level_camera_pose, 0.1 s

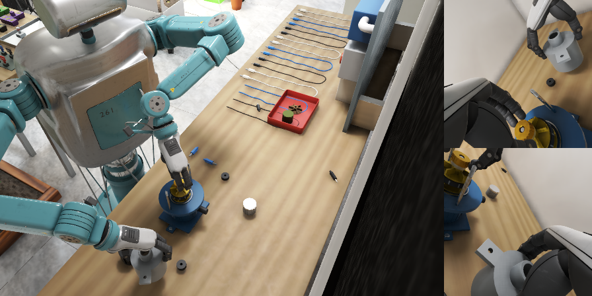R -211 806 396, 0 100 0, 100 0 8, 72, tips 15 4 124, 21 90 126, 4 91 125. L -147 768 594, -1 100 0, -54 0 84, 32, tips 15 -23 124, 21 -70 125, 4 -70 125. Camera 920, -2 73 68, 100 3 0
R447702349500600500600500508072t500500500i500500500m500500500 L463692398499600500446500584032t500500500i500500500m500500500

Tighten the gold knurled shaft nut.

R447702349500600500600500508057t500519499i500488500m501492499 L464692398500600500411500545032i500501500
